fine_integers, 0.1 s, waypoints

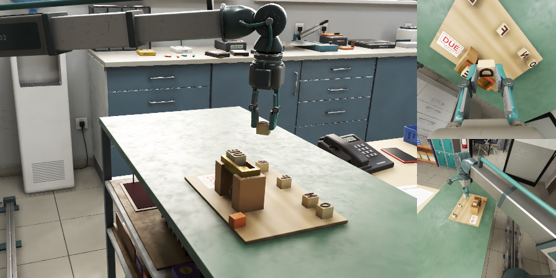R 721 -458 184, 1 0 -100, 71 -70 0, 29. Base. Camera 196 -1323 469, 39 87 -31, 92 -40 3
72055,-45797,18379,29004,12065,99,2893,0,0,0

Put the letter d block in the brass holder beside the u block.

67340,-48705,19497,25044,19015,-44,1605,2,-38,0
